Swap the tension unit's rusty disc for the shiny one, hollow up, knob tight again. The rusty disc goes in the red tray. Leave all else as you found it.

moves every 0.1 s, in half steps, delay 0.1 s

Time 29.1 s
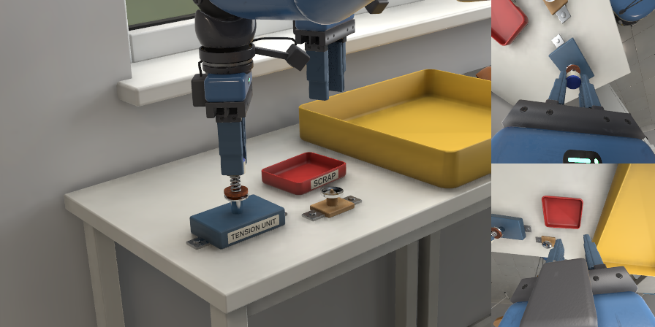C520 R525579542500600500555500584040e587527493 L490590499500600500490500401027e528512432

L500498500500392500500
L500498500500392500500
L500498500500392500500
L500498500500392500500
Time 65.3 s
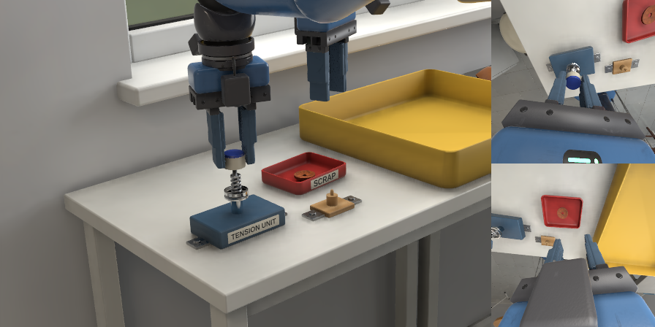C520 R525579542500600500555500584044e588528492 L490589500500600500597500525028e529513432

L502508499500546500500
L500502500500586500500
L500500500500606500500
L500500500503608500500
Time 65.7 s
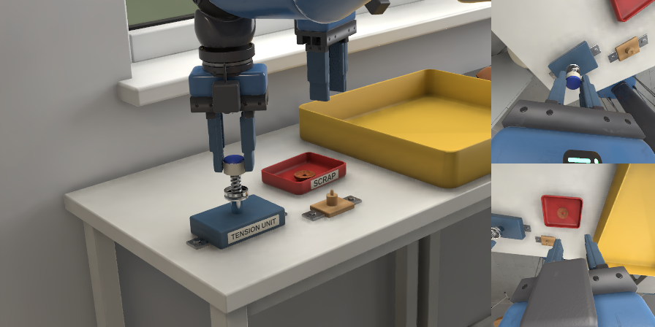C520 R525579542500600500555500584044e588528492 L490590499500600499598500482028e528512432

L500500500500608500500
L500500500500608500500
L500500500503608500500
L500500500500610500500
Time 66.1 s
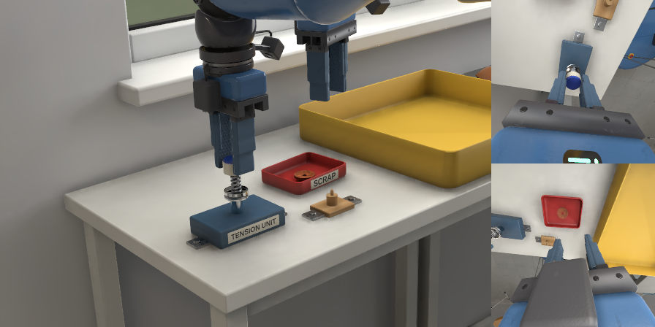C520 R525579542500600500555500584044e588528492 L490590499500600500554500416028e528512432

L500500500500610500500
L500500500503608500500
L500500500500608500500
L500500500500608500500
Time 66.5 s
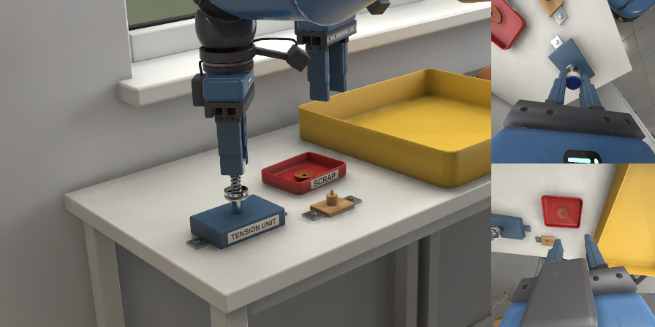C520 R525579542500600500555500584044e588528492 L490590499500600500484500401028e529512432

L500500500502608499500
L500500500500608500500
L500500500501610502500
L500500500500610500500
